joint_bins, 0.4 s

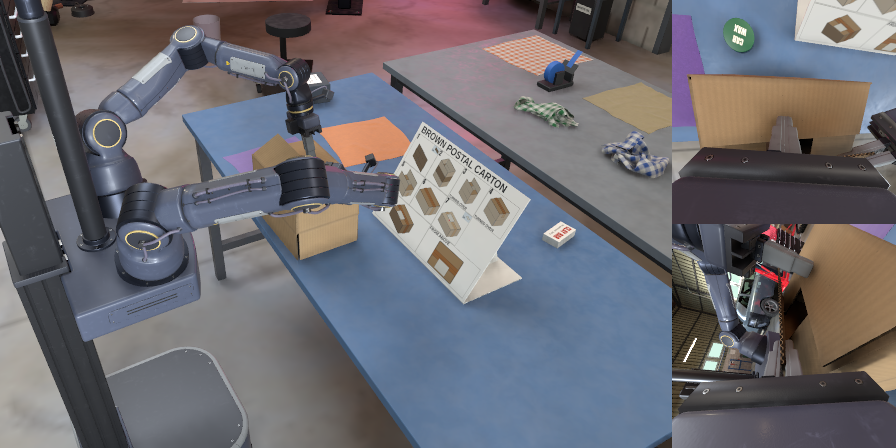R joints 29 60 31 72 19 89 -55, 479 -112 220, -43 87 -23, 47 -1 -88, 4. L joints 11 63 62 78 115 -74 -126, 550 -1 211, 9 -22 -97, -5 -98 22, 0. Torso joints 569. Base. Camera -128 -1262 1083, 41 68 -61, 86 -51 1

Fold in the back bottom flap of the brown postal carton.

129 126 129 130 127 126 125 59 128 128 128 128 128 128 128 10 128 128 128 128
